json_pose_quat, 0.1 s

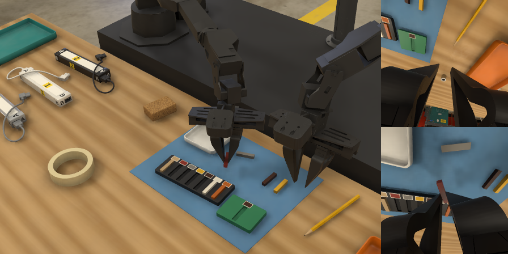R 355 80 44, 20 12 -97, -55 84 -1, 7. L 381 280 130, 31 2 -95, -11 99 -1, 20. Camera 952 643 790, -52 -58 -63, -70 71 -7
{"right": {"position": [0.355, 0.080, 0.044], "rotation": [0.115, -0.285, 0.951, 0.030], "gripper": 0.007}, "left": {"position": [0.381, 0.280, 0.130], "rotation": [0.156, -0.056, 0.986, 0.003], "gripper": 0.020}}

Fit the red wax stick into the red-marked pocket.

{"right": {"position": [0.379, 0.052, 0.048], "rotation": [0.112, -0.223, 0.968, 0.011], "gripper": 0.005}}
